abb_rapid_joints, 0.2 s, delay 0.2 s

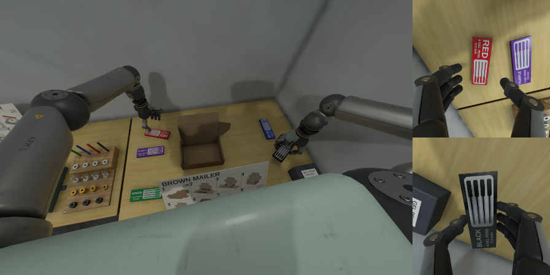R joints 54 86 -79 107 -66 -9 75, 365 -498 888, 0 1 -100, 84 55 1, 51, tips 0 -34 145, 23 35 147, 0 35 147, -23 35 147. L joints 83 12 -110 40 -71 12 98, 674 192 897, -1 0 -100, -92 40 1, 71, tips 0 45 145, 23 -44 146, 0 -44 146, -23 -44 146. Torso joints 828. Base. Head -12 58. Camera 123 -17 1540, 52 -11 -85, -21 -98 0
T_ROB_R: MoveAbsJ [53.8,86.2,-79.2,107.0,-65.8,-9.0,75.4], vmax, fine, tool0;
T_ROB_R: g_MoveTo 51.0;
T_ROB_R: Set_thumb [0.0,-33.7,144.6];
T_ROB_R: Set_index [23.0,34.9,146.5];
T_ROB_R: Set_middle [0.0,35.0,146.7];
T_ROB_R: Set_ring [-23.0,34.8,146.6];
T_ROB_L: MoveAbsJ [83.4,11.6,-110.4,40.1,-70.9,12.1,98.2], vmax, fine, tool0;
T_ROB_L: g_MoveTo 71.3;
T_ROB_L: Set_thumb [0.0,45.3,144.8];
T_ROB_L: Set_index [23.0,-43.6,146.4];
T_ROB_L: Set_middle [0.0,-43.7,146.5];
T_ROB_L: Set_ring [-23.0,-43.6,146.4];
Set_torso [828.2];
Set_base [0.0,0.0,0.0];
Set_head [-11.9,57.9];

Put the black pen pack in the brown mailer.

T_ROB_R: MoveAbsJ [55.6,81.6,-77.5,112.2,-71.4,-11.9,67.1], vmax, fine, tool0;
T_ROB_R: g_MoveTo 36.1;
T_ROB_R: Set_thumb [0.0,-23.4,142.4];
T_ROB_R: Set_index [23.0,28.8,145.4];
T_ROB_R: Set_middle [0.0,30.5,145.6];
T_ROB_R: Set_ring [-23.0,28.8,146.0];
T_ROB_L: MoveAbsJ [83.4,11.6,-110.4,40.2,-70.9,12.1,98.2], vmax, fine, tool0;
T_ROB_L: g_MoveTo 71.8;
T_ROB_L: Set_index [23.0,-43.4,146.4];
T_ROB_L: Set_middle [0.0,-43.6,146.5];
T_ROB_L: Set_ring [-23.0,-43.4,146.4];
